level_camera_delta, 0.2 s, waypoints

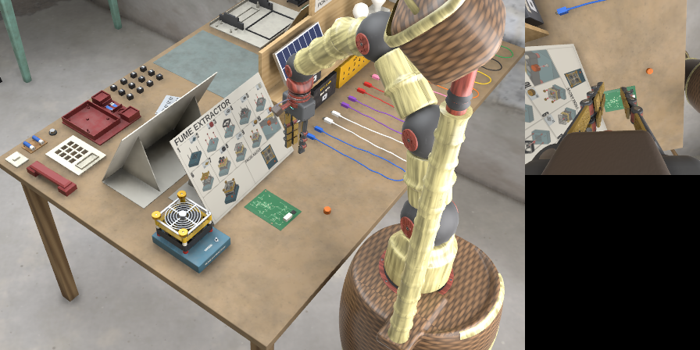R 101 1330 1483, -1 100 -1, 64 0 -77, 33. Base. Camera 2323, 0 70 71, 100 0 0

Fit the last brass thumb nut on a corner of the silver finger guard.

R548510521501500499500 B500500500
